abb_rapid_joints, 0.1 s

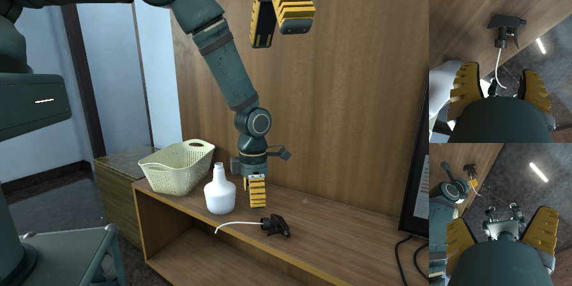R joints -30 48 -20 92 -6 47 19, 579 -41 452, 0 0 -100, 0 -100 0, 87. L joints -11 90 -31 71 30 26 -21, 598 148 108, 1 -1 -100, -6 -100 1, 63. Torso joints 32. Camera 462 -367 411, 8 96 -28, 99 -10 -6
T_ROB_R: MoveAbsJ [-29.8,48.1,-20.4,92.4,-5.9,46.8,19.4], vmax, fine, tool0;
T_ROB_R: g_MoveTo 87.0;
T_ROB_L: MoveAbsJ [-11.3,89.5,-31.4,71.1,29.6,25.6,-20.8], vmax, fine, tool0;
T_ROB_L: g_MoveTo 63.0;
Set_torso [32.2];

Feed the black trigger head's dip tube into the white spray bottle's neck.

T_ROB_L: MoveAbsJ [-10.0,93.3,-33.7,61.7,26.6,35.7,-20.5], vmax, fine, tool0;
T_ROB_L: g_MoveTo 61.8;
